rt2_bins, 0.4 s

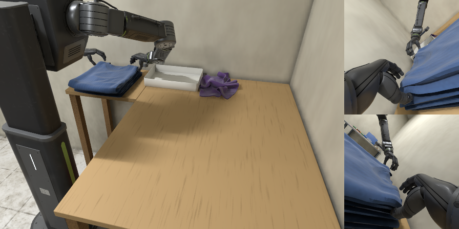R 583 -75 66, 18 52 -84, 27 79 55, 48, tips 12 9 104, 18 69 105, 3 70 105, -10 70 102, -23 72 91. L 567 150 68, 26 -48 -84, -41 73 -55, 48, tips 12 -9 104, 18 -70 105, 4 -69 105, -11 -70 102, -24 -72 92. Base. Camera -656 -724 612, 80 27 -54, 32 -95 0

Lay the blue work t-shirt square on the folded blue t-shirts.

0 127 134 129 128 128 128 101 128 128 128 128 128 128 128 128 128 128 128 128 128 128 128 127 120 128 128 128 128 103 128 128 128 128 128 128 128 128 128 128 128 128 128 128 128 128 128 128
